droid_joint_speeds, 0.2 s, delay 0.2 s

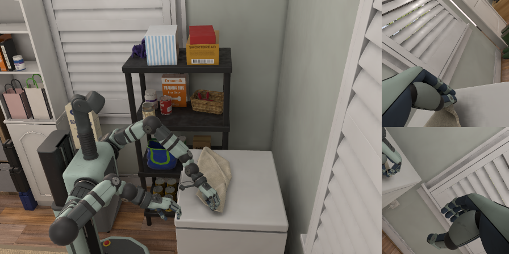R joints 155 66 62 137 72 14 -28, 459 -261 186, 38 -5 -93, 92 9 37, 44, tips 12 11 105, 17 68 105, 4 68 105, -10 68 102. L joints 128 -11 10 86 -26 14 -23, 614 -65 40, 28 -29 -92, -65 64 -40, 0, tips 12 -33 105, 17 -43 106, 3 -46 106, -11 -45 102. Torso joints 584. Camera 641 -1144 1127, -9 85 -51, 100 9 -3

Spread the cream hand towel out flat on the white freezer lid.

[0.00, 0.00, 0.00, 0.00, 0.00, 0.00, 0.00, 0.46, 0.000, 0.000, 0.000, 0.000, 0.000, 0.000, 0.000, 0.000, 0.000, 0.000, 0.000, 0.000, 0.39, 0.06, 0.05, 0.07, 0.01, -0.28, 0.15, 0.92, -0.001, 0.012, 0.001, 0.000, -0.012, -0.001, 0.005, -0.021, -0.004, -0.001, -0.013, 0.000, 0.000]
